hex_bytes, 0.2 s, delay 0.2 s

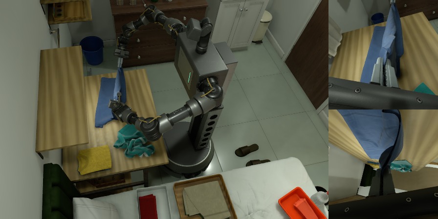R -275 1510 1437, -11 57 -81, 92 36 13, 3. L -257 1447 1047, -25 58 77, 92 40 -1, 5. Base. Camera 2429, 4 82 56, 100 -5 0

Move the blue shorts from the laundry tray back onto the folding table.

8109A886A7AA7FA671FD27F29AF86479E828973F05800800800
